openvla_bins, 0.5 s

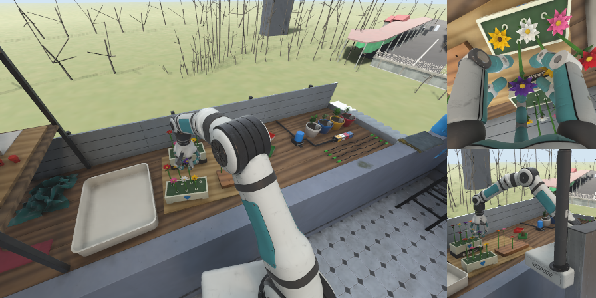R -183 72 867, -5 70 71, -52 -63 58, 50, tips 0 -33 146, 31 -10 147, 19 26 146, -19 26 147, -32 -10 147. Base. Camera 864, 0 -74 -67

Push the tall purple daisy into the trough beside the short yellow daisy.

127 110 112 118 133 123 80 128 128 128 128 128 128 128 128 128 128 128 128 128 128 128 128 128 128
